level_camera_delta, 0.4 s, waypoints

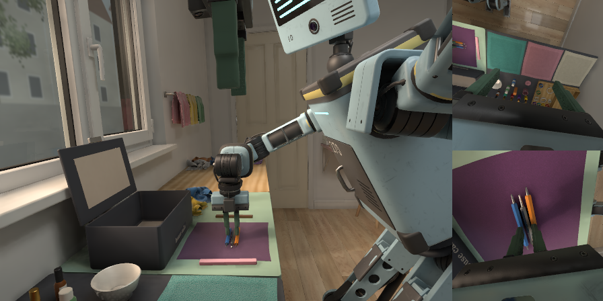R 0 362 798, 0 100 0, 99 0 -11, 17. L 11 -35 319, 0 100 0, -13 0 -99, 110. Base. Camera 389, -1 14 99, 100 5 0

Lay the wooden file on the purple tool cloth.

R501481509500513500503
